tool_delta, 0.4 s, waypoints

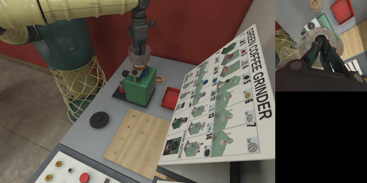R 2 405 615, 0 100 0, 29 0 -96, 8. Camera 1491, -1 75 66, 100 2 0

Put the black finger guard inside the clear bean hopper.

R500499500500500500513
